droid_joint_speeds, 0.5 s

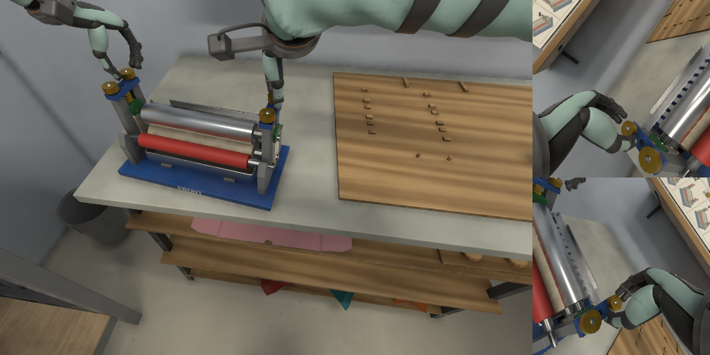R joints 124 47 -80 98 104 -97 103, 581 -14 179, 3 -5 -100, 99 11 3, 31, tips 12 17 105, 18 61 105, 3 60 105. L joints 98 71 -55 83 113 -85 36, 663 254 179, 0 0 -100, -91 41 0, 31, tips 12 -17 104, 18 -61 105, 4 -61 105. Torso joints 125. Base. Head 0 34. Camera 233 1 401, 62 0 -78, 0 -100 0

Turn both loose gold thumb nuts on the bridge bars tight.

[-0.45, 0.15, 0.49, -0.04, 0.09, 0.54, -1.72, 0.62, 0.000, 0.000, 0.000, 0.000, 0.000, 0.000, 0.000, 0.000, 0.000, 0.31, -0.08, -0.42, 0.20, -0.37, -0.50, 1.77, 0.62, 0.000, 0.000, 0.000, 0.000, 0.000, 0.000, 0.000, 0.000, 0.000, 0.000, 0.000, 0.000, 0.000, 0.00, 0.00]
